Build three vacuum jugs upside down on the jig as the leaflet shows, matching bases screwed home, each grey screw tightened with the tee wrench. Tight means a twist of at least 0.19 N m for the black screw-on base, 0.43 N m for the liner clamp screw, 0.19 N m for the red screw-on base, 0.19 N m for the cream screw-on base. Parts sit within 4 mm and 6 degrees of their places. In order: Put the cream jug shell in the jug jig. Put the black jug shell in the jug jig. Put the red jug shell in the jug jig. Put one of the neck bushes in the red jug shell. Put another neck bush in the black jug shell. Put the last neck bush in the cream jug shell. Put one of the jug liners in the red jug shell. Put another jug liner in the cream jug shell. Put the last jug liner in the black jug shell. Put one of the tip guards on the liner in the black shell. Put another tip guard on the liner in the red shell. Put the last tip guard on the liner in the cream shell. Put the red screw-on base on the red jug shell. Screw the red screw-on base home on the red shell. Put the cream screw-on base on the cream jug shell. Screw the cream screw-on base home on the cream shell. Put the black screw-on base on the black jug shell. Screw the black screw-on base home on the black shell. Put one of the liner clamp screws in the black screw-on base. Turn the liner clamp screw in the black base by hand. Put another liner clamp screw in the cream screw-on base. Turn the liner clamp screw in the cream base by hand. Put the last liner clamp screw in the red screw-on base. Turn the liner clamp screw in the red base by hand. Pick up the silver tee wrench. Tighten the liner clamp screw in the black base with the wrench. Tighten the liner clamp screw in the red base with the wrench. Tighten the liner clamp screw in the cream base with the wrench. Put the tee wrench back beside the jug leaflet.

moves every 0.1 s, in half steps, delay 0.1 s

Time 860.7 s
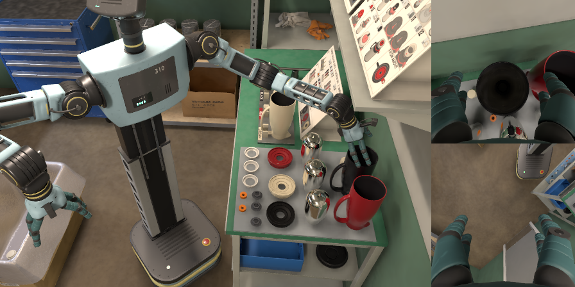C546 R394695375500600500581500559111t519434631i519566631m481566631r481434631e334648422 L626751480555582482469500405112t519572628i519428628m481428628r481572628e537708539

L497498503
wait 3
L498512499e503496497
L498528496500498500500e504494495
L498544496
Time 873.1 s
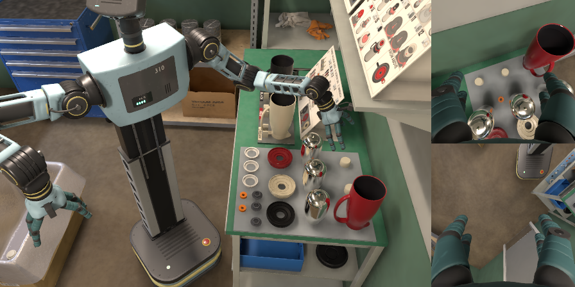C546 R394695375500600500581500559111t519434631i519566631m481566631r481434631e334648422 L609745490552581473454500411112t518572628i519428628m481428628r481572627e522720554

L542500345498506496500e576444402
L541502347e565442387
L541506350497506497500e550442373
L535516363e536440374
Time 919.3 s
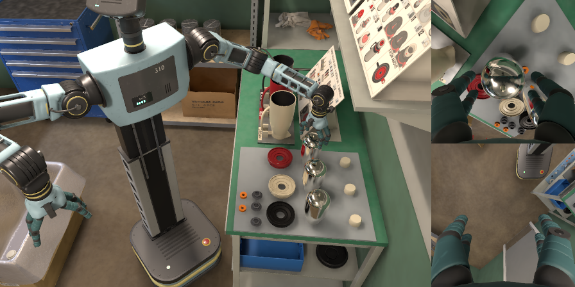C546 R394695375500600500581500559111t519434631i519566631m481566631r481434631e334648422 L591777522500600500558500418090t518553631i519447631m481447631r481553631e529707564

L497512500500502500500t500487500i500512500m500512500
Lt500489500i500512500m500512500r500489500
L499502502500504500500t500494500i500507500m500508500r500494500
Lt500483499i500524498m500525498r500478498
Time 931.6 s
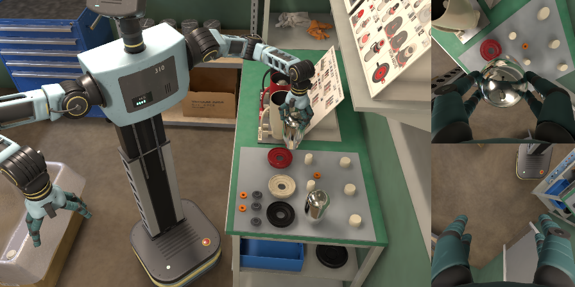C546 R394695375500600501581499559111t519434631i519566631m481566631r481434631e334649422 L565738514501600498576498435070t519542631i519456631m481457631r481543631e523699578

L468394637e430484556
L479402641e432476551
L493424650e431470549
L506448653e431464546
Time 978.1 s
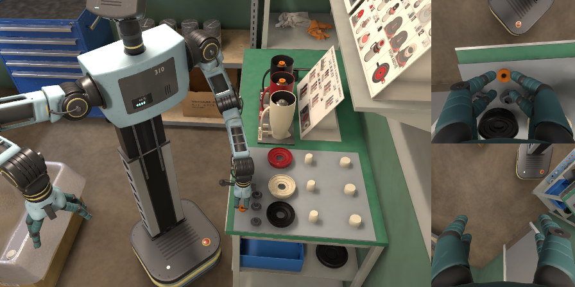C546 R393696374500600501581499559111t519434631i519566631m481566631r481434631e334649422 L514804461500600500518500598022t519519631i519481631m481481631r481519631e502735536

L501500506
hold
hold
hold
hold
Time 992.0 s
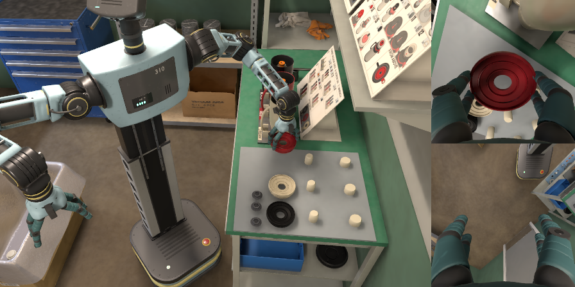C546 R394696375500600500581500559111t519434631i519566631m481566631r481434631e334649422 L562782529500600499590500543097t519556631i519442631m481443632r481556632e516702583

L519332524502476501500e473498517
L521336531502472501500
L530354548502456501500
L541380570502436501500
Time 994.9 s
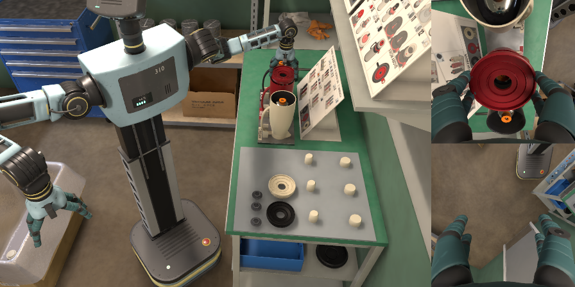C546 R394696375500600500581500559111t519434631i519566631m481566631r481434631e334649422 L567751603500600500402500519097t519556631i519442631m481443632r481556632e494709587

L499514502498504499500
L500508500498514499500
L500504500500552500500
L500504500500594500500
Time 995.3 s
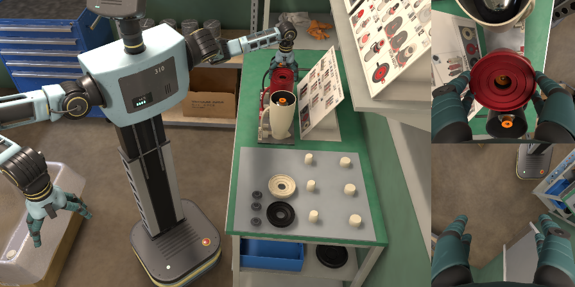C546 R394696375500600500581500559111t519434631i519566631m481566631r481434631e334649422 L567754603500600500402500521097t519556631i519442631m481443632r481556632e493710587

L500504500500626500500
L500504500500640500500
L502504501500646500500
L502504501500646500500i501537501m501537501r501462500e499478514
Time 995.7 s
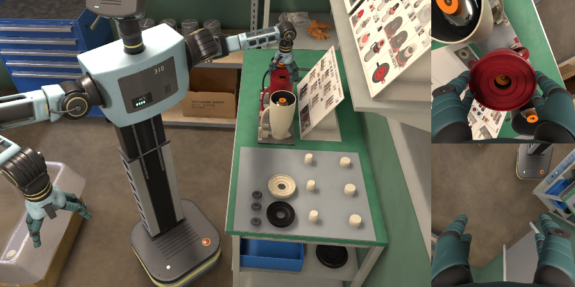C546 R393696375500600500581499559111t519434631i519566631m481566631r481434631e334649422 L567754603501600500430500571097t519556631i519442631m481443632r481556632e492706590

L500504500500646500500i501537501m501537501r501462500e499488507
L500504500500646500500i501538501m501537501r501462500e502500501
L501504498502648501500i501538501m501537501r501462500e502498501
L501504498502648501500i501537501m501537501r501462500e501502498
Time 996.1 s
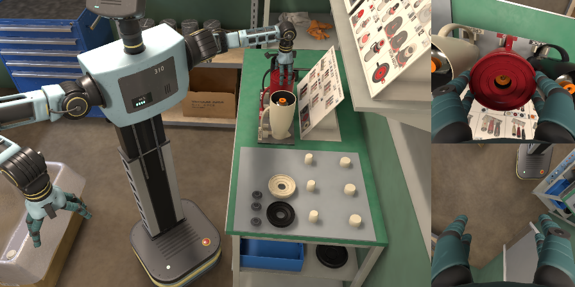C546 R393696375500600500581499559111t519434631i519566631m481566631r481434631e334649422 L567754603500600500504500600097t519556631i519442631m481443632r481556632e492702592

L500504500500648500500i501537501m501537501r501462500e500500500
L500504500500646500500i501538501m501537501r501462500e498502499
L500504500500646500500i501538501m501537501r501462500e497500500
L498504499500646500500i501538501m501537501r501462500e498502499
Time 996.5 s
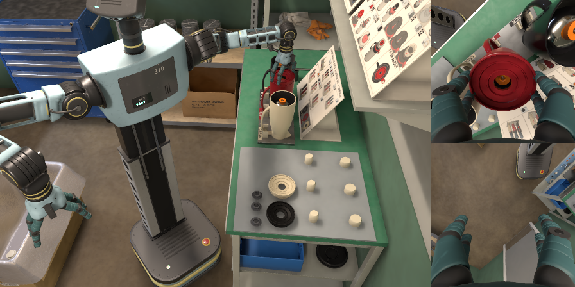C546 R393696375500600500581500559111t519434631i519566631m481566631r481434631e334649422 L568754603500600500576500566097t519556631i519442631m481443632r481556632e492702592

L498504499500648500500i501538501m501537501r501462500e497500500
L498504499500648500500i501537501m501537501r501462500e498502499
L498504499500648500500i501537501m501537501r501462500e497500500
L498504499498646499500i501538501m501537501r501462500e498508496
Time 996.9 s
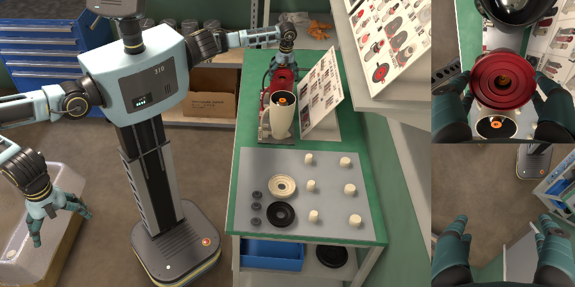C546 R393696375500600500581500559111t519434631i519566631m481566631r481434631e334649422 L567754603500600500599500490097t519556631i519442631m481443632r481556632e492702592

L500504500498646499500i502538501m502537501r502463500e497502500
L499504502498646499500i502538501m502537501r502463500e497506497
L499504502500648500500i502538501m502537501r502463500e499498502
L497504500500648500500i502538501m502537501r502463500e497504497
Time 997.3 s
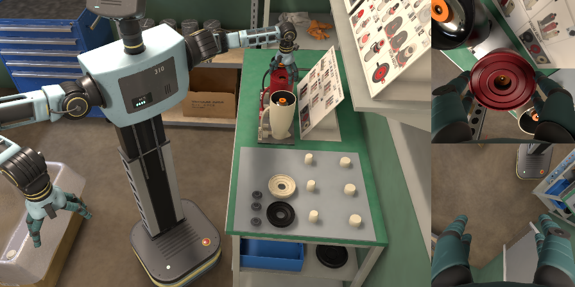C546 R393696375500600500581499559111t519434631i519566631m481566631r481434631e334649422 L567754603500600500561500421097t519555631i519442631m481443632r481556632e492703592

L499504502500648500500i502538501m502537501r502463500e497498500
L499504502498646499500i502538501m502537501r502463500e498504499
L499504502497646500500i502538501m502537501r502463500e499498502
L499504502499646502500i502538501m502537501r502463500e501504498
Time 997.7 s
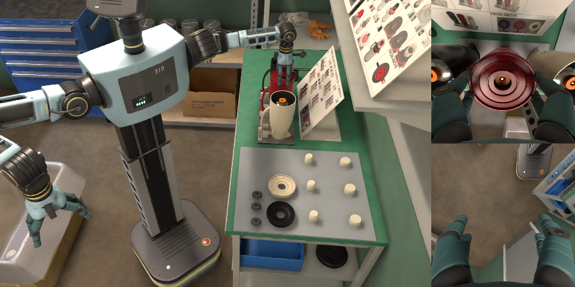C546 R393696375500600500581500559111t519434631i519566631m481566631r481434631e334649422 L567754603500600501484501401097t519555631i519442631m481443632r481556632e492702592

L499504502500648500500i502538501m502537501r502463500e500496503
L499504502500640500500i502538501m502537501r502463500
L500504500499602502500i502538501m502537501r502463500
L500504500499558502500i502538501m502537501r502463500
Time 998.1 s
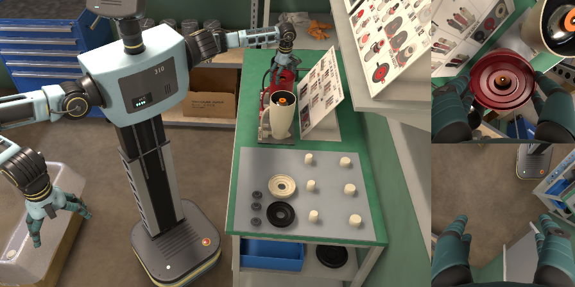C546 R393696375500600500581500559111t519434631i519566631m481566631r481434631e334649422 L567755603501600500417501444097t519555631i519442631m481443632r481556632e491702592

Li502538501m502537501r502463500
Li502538501m502537501r502463500
Lt499476502i502538501m502537501r502463500
Li502538501m502537501r502463500
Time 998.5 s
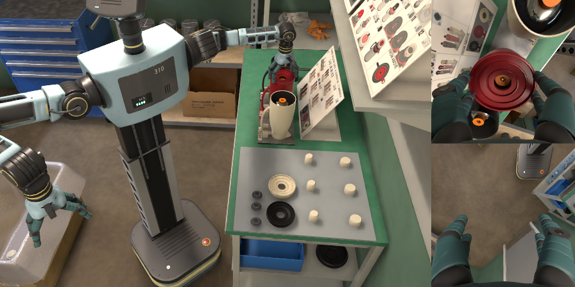C546 R393696375500600500581500559111t519434631i519566631m481566631r481434631e334649422 L567755603500600500406500466097t519555631i519442631m481443632r481556632e491700593

L500500500500500500500i502538501m502537501r502463500
Lt499476501i502538501m502537500r502463500
Li502538501m502537500r502463500
Li502538501m502537501r502463500
Li502538501m502537501r502463500
Li502538501m502537501r502463500
Li502538501m502537501r502463500
Li502538501m502537501r502463500
Lt499483502i501527502m501526502r501474502
L500502500500498500500t500495501i500508502m500508502r500492502
Lt500501500i500499500m500499500r500501500
L500502500499496502500t500503500i500497500m500497500r500503500
L500502500499486502500t500506500i500495500m500495500r500505500
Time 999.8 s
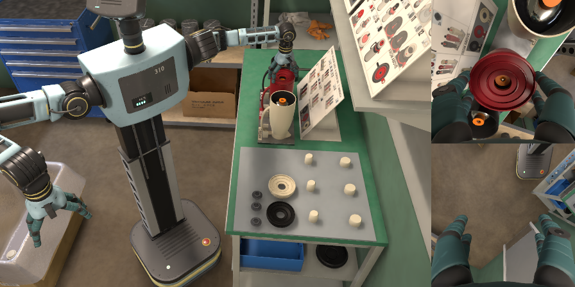C546 R393696375500600500581500559111t519434631i519566631m481566631r481434631e334649422 L567755603501600500406501466100t519557631i519441631m481441631r481557632e491700593

L500500500499448502500t500512499i500489498m500489498r500511498
L502498501500410500500t500510498i500492498r500509498
L500498500500380500500t500505499i500496499m500496499e504530483
L500498500500366500500
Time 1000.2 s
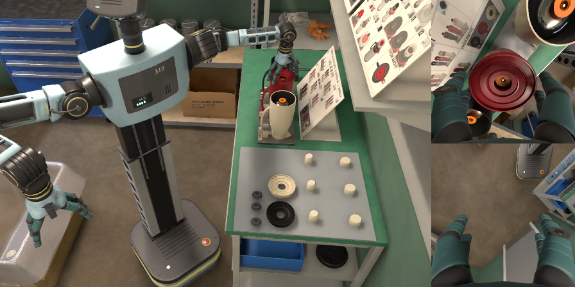C546 R394696375500600500581500559111t519434631i519566631m481566631r481434631e334649422 L567755603500600500416500445112t519568630i519432630m481432630r481566630e492701593

L498498499500362500500
L500498500502360501500e508536475
L499500502502362501500
L500500500502362501500e507526479
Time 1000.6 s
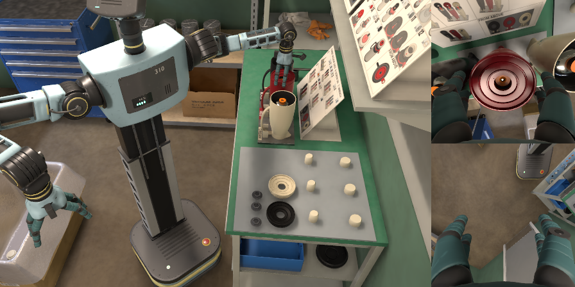C546 R394696375500600500581500559111t519434631i519566631m481566631r481434631e334649422 L567754603500600500476500403112t519569630i519431630m481432630r481568630e493706589

L500500500500362500500
L498500499500360500500e501506496
L497500500500360500500
L497500500502360501500e500500500
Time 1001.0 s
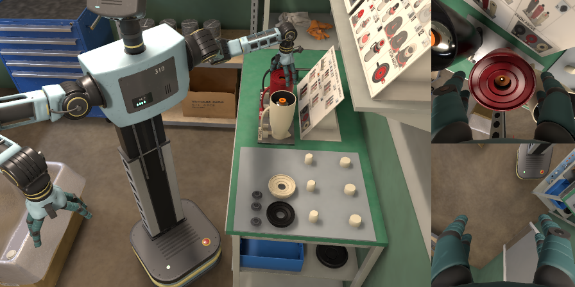C546 R394696375500600500581500559111t519434631i519566631m481566631r481434631e334649422 L568754603500600499551499414112t519569630i519431630m481432630r481568630e494710586

L499500502500362500500e501502498
L500500500500362500500e500498500
L500500500500362500500e499494504
L500500500500360500500
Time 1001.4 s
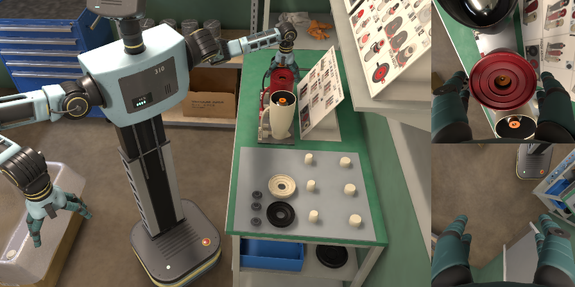C546 R394696375500600500581500559111t519434631i519566631m481566631r481434631e334649422 L567755603500600500597500475112t519569630i519431630m481432630r481569630e494711586

L499500502500360500500e502500501
L499500502500360500500e500496503
L498498499500360500500e500496503
L498498499500362500500e500496503
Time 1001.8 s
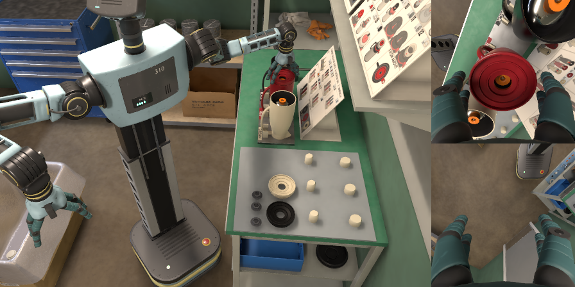C546 R394696375500600500581500559111t519434631i519566631m481566631r481434631e334649422 L568755603500600500586500551112t519569630i519431630m481432630r481569630e494711586

L500500500499362502500
L499500502499370502500t500490501i500508501m500508501r500493501e502500501
L500500500500406500500t500485501i500513501m500513501r500489501
L499500502500446500500m500512501r500489501
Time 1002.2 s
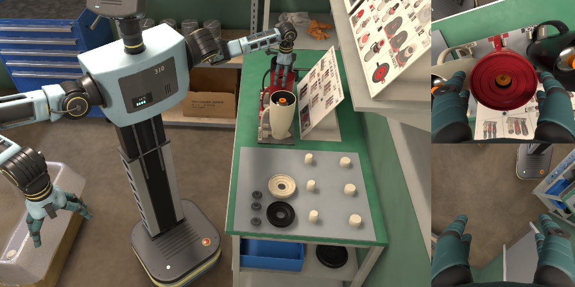C546 R394696375500600500581500559111t519434631i519566631m481566631r481434631e334649422 L568755603500600500527500596112t519567631i519433630m481433630r481567630e494711586

L500500500500476500500t500498501i500506502m500505502r500493502
L499500502500500500500t500492503i500516504m500515504r500484504
L500500500500544500500t500481503i500531503m500530503r500471503
L500502500500590500500t500476502i500537501m500537501r500464501
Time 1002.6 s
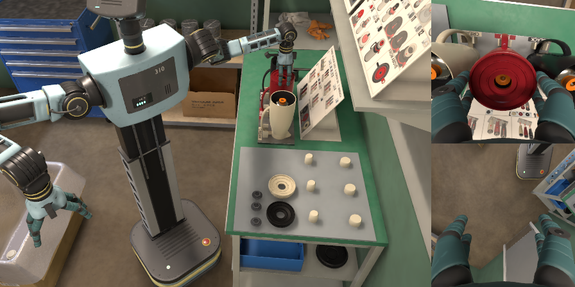C546 R394696375500600500581500559111t519434631i519566631m481566631r481434631e334649422 L568755603500600500504500600101t519558632i519441631m481442632r481557632e494711586

L500502500500622500500i500536501
L499502502500636500500i500536501
L499502502500640500500
L499502502500642500500e494474516
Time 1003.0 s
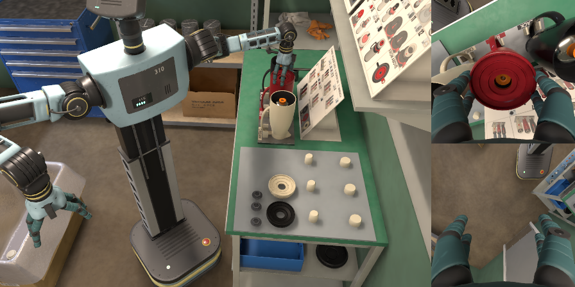C546 R393696375500600500581500559111t519434631i519566631m481566631r481434631e334649422 L568755602500600500557500582098t519557632i519443632m481443632r481556632e493706590

L499502502500642500500e498488506
L499502502500642500500e499496502
L502502501500642500500e500500500
L502502501500642500500e500500500
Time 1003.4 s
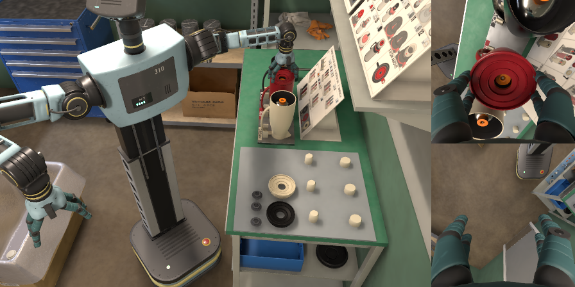C546 R393696375500600500581500559111t519434631i519566631m481566631r481434631e334649422 L567755602500600500599500517098t519556632i519443632m481443632r481556632e492703592

L502502501500642500500e500502500
L500502503500642500500e498500499
L500502503498642499500e498502499
L502502501498642499500e497500500
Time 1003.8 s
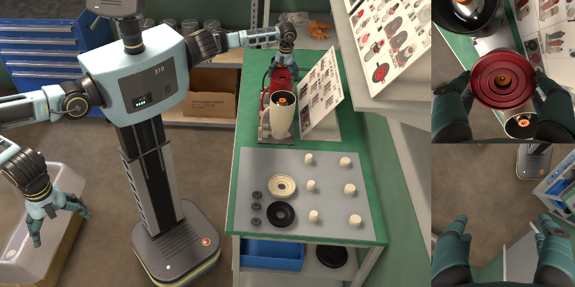C546 R393696375500600500581499559111t519434631i519566631m481566631r481434631e334649422 L567755602500600500581500441098t519556632i519443632m481443632r481556632e492702592

L500502500498642499500e498502499
L500502500500642500500e498502499
L500502500500642500500e498504499
L502502501498636499500e499498502
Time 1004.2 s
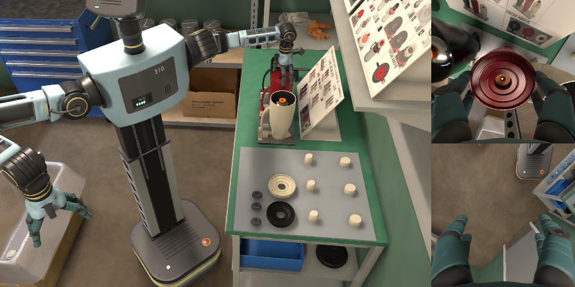C546 R393696375500600500581500559111t519434631i519566631m481566631r481434631e334649422 L567755603500600500515500401098t519556632i519443632m481443632r481556632e492702592

L502502501498614499500e500506497
L502502501498584499500
L500502500500550500500
hold
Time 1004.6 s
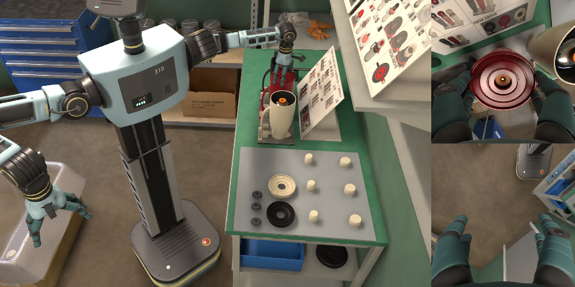C546 R393696375500600500581500559111t519434631i519566631m481566631r481434631e334649422 L567755603500600500450500413098t519556632i519443632m481443632r481556632e492703592

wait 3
Lt499478502i501534501m501533501r501468501
Lt499490502i500516503m500516502r500485502
L502500501498504499500t500501500i500499500m500499500r500501500
L502496501t500502500i500498500m500498500r500502500e500504497
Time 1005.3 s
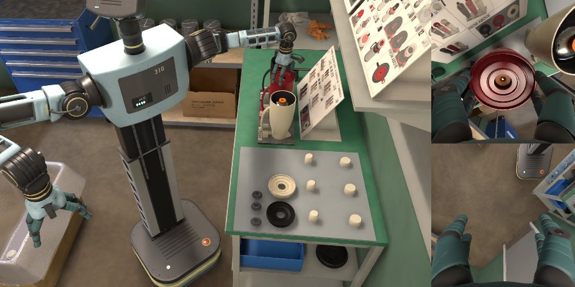C546 R393696375500600500581500559111t519434631i519566631m481566631r481434631e334649422 L567755603500600500442500418098t519557632i519442632m481443632r481556632e492703592

L502490501t500504500i500496500m500496500r500504500e501502498
L500470500t500509499i500491499m500491498r500509499e502496501
L498454499t500509498i500492498m500490497r500510498e502492504
L498458499m500494498e503490505
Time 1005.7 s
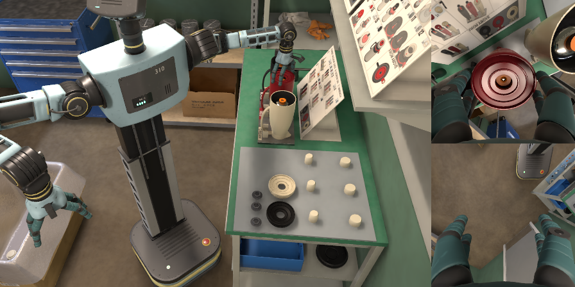C546 R394696375500600500581500559111t519434631i519566631m481566631r481434631e334649422 L568754603500600500441500419109t519563632i519437632m481438632r481562632e492703592

Lt499502499m500497499r500503499
hold
hold
hold
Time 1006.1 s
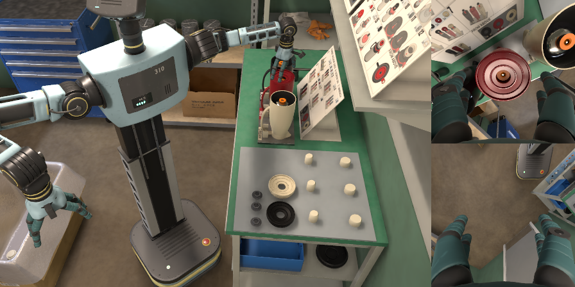C546 R393696375500600500581500559111t519434631i519566631m481566631r481434631e334649422 L567748602500600500441500419112t519568630i519432630m481432630r481569630e492702592

L499490486500496500500t500501499i500499499m500499499r500501499
L497482463500490500500
L493472424500478500500
L488470386500466500500i500499500
